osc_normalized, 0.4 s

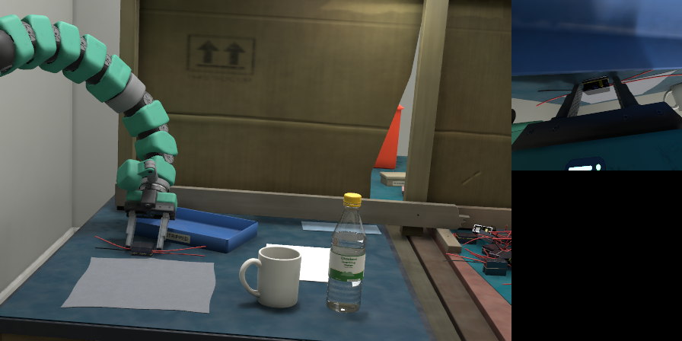R 490 169 19, 0 -68 -73, 100 1 0, 57. Camera 782 -1292 512, -4 98 -21, 100 5 6

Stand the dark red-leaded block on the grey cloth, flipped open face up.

[-0.001, -0.003, -0.003, -0.016, -0.003, -0.006, -0.03]
